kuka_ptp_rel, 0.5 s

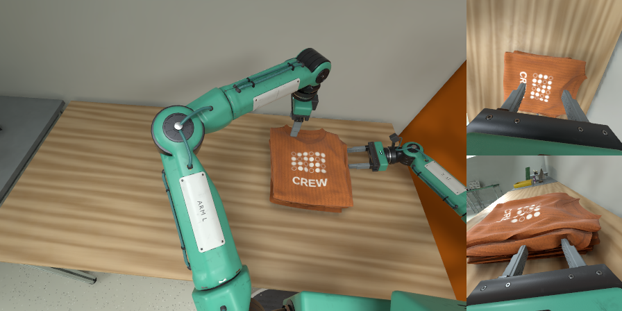R joints 59 42 -67 73 -38 62 -88, 683 -151 68, 0 96 -28, 100 0 1, 65. L joints 118 26 -105 83 115 -91 -38, 637 122 295, 0 0 -100, 100 -2 0, 70. Torso joints 562. Base. Camera 93 271 884, 56 4 -83, 9 -100 1

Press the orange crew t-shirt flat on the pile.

R: PTP_REL {A1 0.31, A2 -1.31, A3 -0.31, A4 0.49, A5 -0.80, A6 -1.52, A7 1.12}
